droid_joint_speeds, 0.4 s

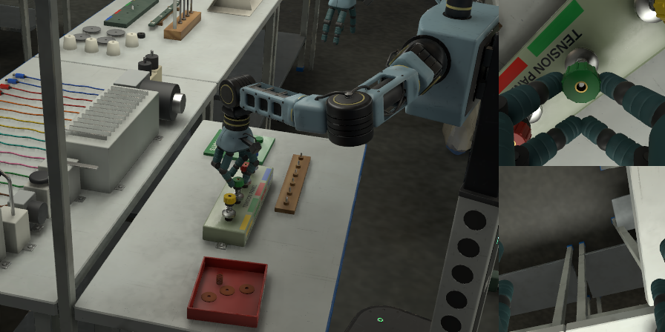R joints 112 55 -94 111 -73 98 147, 426 -204 285, 0 0 -100, 0 100 0, 112, tips 19 -66 131, 19 66 131, -19 66 131, -19 -66 131. L joints 34 84 -42 105 -97 83 82, 410 434 102, 0 0 -100, 45 89 0, 21, tips 19 18 131, 19 -19 131, -19 -6 127, -19 6 127. Torso joints 751. Base. Camera -331 1830 981, 40 -79 -47, -88 -48 6

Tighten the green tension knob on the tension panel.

[0.00, 0.00, 0.00, 0.00, 0.00, 0.00, 0.00, 0.00, 0.000, 0.000, 0.000, 0.000, 0.000, 0.000, 0.000, 0.000, 0.000, 0.000, 0.000, 0.000, -0.08, 0.17, -0.02, 0.18, 0.07, -0.13, -2.16, 0.94, 0.000, 0.000, 0.000, 0.000, 0.000, 0.000, 0.000, 0.000, 0.000, 0.000, 0.000, 0.000, 0.000, 0.000, 0.000, 0.000]
